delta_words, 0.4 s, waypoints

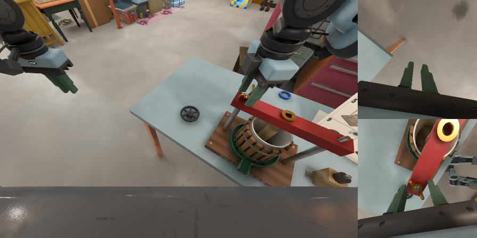R 193 255 254, 0 100 -1, 5 -1 -100, 46. L -364 286 314, -1 100 0, -100 -1 7, 18. Base. Head 0 56. Camera 1249, 0 83 56, 100 0 0

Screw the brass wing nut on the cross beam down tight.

R left 1 down 2 away 1 tipaway 0 L left 1 down 1 away 1 B500500500 E500500
